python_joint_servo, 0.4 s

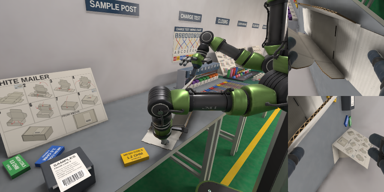R joints 5 -19 133 22 -106 -64, 388 -87 247, 35 82 -46, 17 42 89, 98, tips 0 -58 145, 12 57 147, -12 57 147. L joints 22 -10 98 16 -94 -111, 374 191 68, 3 -84 -54, -1 54 -84, 110, tips 0 60 149, 12 -67 147, -12 -67 147. Torso joints 750. Base. Camera 223 739 432, 41 -83 -37, -89 -45 0
right.servo_j([0.080, -0.323, 2.321, 0.390, -1.843, -1.119])
right.gripper.move(0.098)
right.move_thumb(0.000, -0.058, 0.145)
right.move_index(0.012, 0.057, 0.147)
right.move_middle(-0.012, 0.057, 0.147)
left.servo_j([0.393, -0.176, 1.716, 0.286, -1.642, -1.930])
left.gripper.move(0.110)
left.move_thumb(0.000, 0.060, 0.149)
left.move_index(0.012, -0.067, 0.147)
left.move_middle(-0.012, -0.067, 0.147)
torso.move(0.750)
base.move(0.000, 0.000, 0.000)

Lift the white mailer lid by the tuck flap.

right.servo_j([0.078, -0.321, 2.317, 0.389, -1.846, -1.117])
right.gripper.move(0.099)
right.move_thumb(0.000, -0.059, 0.145)
left.servo_j([0.400, -0.169, 1.675, 0.323, -1.631, -1.945])
left.gripper.move(0.126)
left.move_thumb(0.000, 0.086, 0.138)
left.move_middle(-0.012, -0.068, 0.147)
torso.move(0.749)
